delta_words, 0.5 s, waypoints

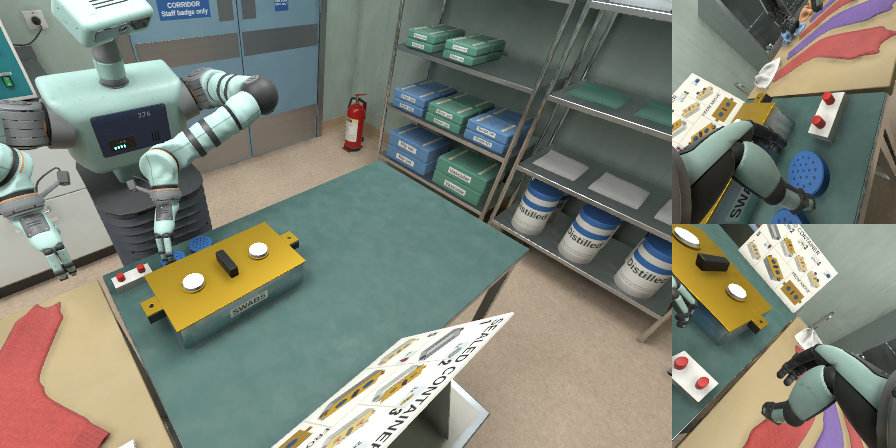R -492 539 473, -2 100 3, 65 3 -76, 34, tips 13 16 104, 18 63 105, 3 63 105. L -360 622 611, 0 100 0, -25 0 97, 67, tips 13 0 105, 18 -79 106, 3 -79 105. Base. Camera 1517, 4 65 76, 100 -6 0

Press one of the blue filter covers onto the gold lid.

R right 0 open 1i500500500m500500500 L left 1 down 34 near 2 close 1t500500500i500500500m500500500 B500500500
